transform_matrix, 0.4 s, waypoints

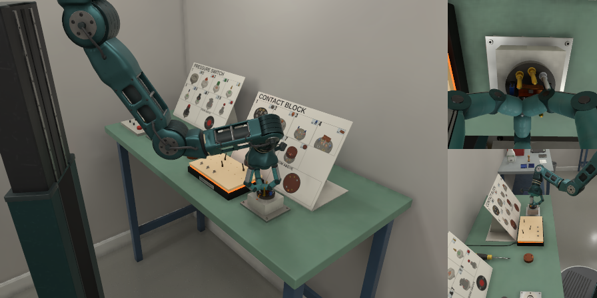R 501 1 69, 1 0 -100, 4 -100 0, 0, tips 0 -8 135, 6 4 135, -8 5 134. Base. Camera 288 -900 650, 10 90 -43, 99 -11 -1
matrix: 0.999 0.039 0.008 0.501 0.039 -0.999 -0.002 0.001 0.008 0.003 -1.000 0.069; gripper: 0.000; thumb: 0.000 -0.008 0.135; index: 0.006 0.004 0.135; middle: -0.008 0.005 0.134
base: 0.000 0.000 0.000

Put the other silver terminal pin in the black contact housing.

matrix: 0.999 0.038 0.003 0.500 0.038 -0.999 -0.003 0.001 0.003 0.003 -1.000 0.067; thumb: 0.000 -0.007 0.134; index: 0.004 0.002 0.134; middle: -0.005 0.003 0.133
